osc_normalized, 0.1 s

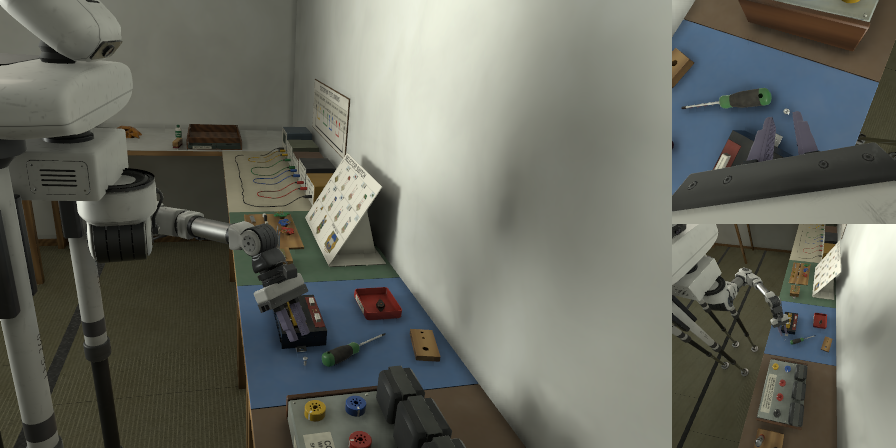R 583 35 72, 39 -44 -81, -75 -66 -1, 26. Base. Camera 491 -907 709, 16 92 -37, 99 -14 7

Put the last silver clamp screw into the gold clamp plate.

[0.000, 0.001, -0.005, 0.000, 0.000, 0.000, 0.53, 0.000, 0.000, 0.000]
